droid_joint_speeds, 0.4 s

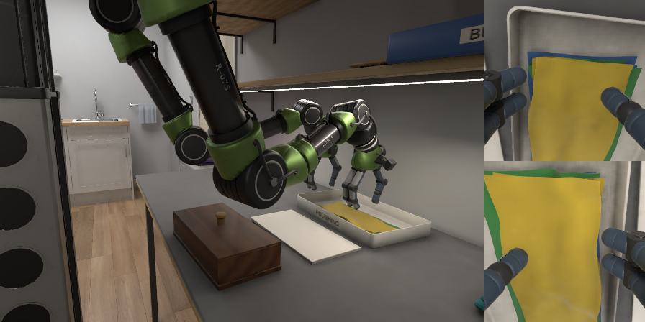R joints -15 20 92 -13 -73 -162, 634 -98 888, 2 0 -100, -100 6 -2, 59, tips 0 -39 145, 12 38 147, -12 38 147. L joints -16 21 90 -9 -71 -168, 643 79 889, 1 0 -100, 100 -5 1, 60, tips 0 39 145, 12 -38 147, -12 -38 147. Torso joints 617. Base. Camera -4 -632 1147, 44 87 -20, 89 -45 1

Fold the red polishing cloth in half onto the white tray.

[0.01, 0.00, 0.00, 0.01, 0.00, 0.00, 0.52, 0.000, 0.000, 0.000, 0.000, 0.000, 0.000, 0.000, 0.000, 0.000, 0.00, 0.00, 0.00, -0.01, 0.00, 0.00, 0.52, 0.000, 0.000, 0.000, 0.000, 0.000, 0.000, 0.000, 0.000, 0.000, 0.000, -0.026, 0.170, -0.008]
